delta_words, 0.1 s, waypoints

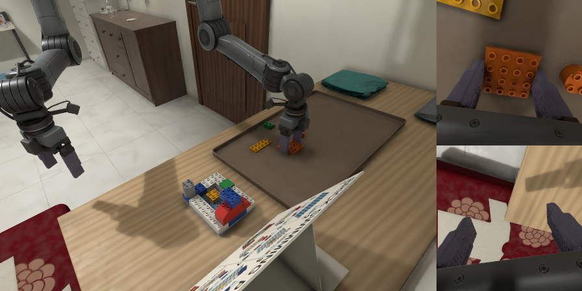R -441 421 494, 0 100 0, 91 1 -41, 94. L 207 540 683, 0 100 0, 73 0 69, 63. Base. Camera 560, -5 61 79, 100 7 0

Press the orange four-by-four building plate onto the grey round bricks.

R right 0 tipaway 0 L left 35 up 19 near 23 tipaway 0 close 9 B500500500
